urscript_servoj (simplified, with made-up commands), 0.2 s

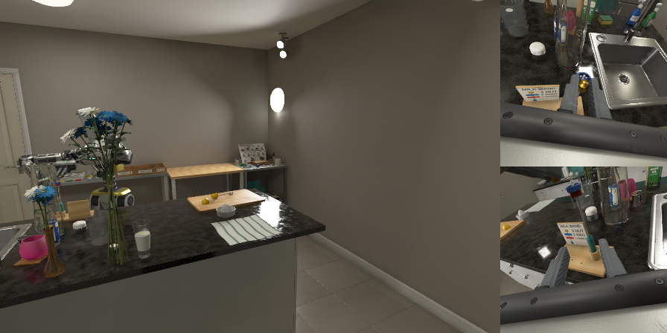R joints 90 51 -108 113 -108 -4 14, 487 -25 177, 44 87 -21, 88 -46 -7, 45. L joints 121 19 -111 113 -124 92 113, 517 89 269, 83 29 -47, 33 -94 0, 15. Torso joints 467. Base. Camera 1918 1492 608, -97 -15 -18, -15 99 -1
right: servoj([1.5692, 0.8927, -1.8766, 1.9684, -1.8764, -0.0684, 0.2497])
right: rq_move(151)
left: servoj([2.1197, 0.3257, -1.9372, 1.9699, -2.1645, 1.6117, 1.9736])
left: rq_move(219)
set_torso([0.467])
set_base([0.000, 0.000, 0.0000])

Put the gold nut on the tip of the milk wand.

right: servoj([1.6846, 0.6769, -2.1077, 1.7677, -2.0208, -0.2651, 0.4369])
left: servoj([2.1226, 0.3295, -1.9279, 1.9678, -2.1591, 1.6151, 1.9650])
left: rq_move(234)
set_torso([0.464])
set_base([0.000, 0.000, -0.0002])
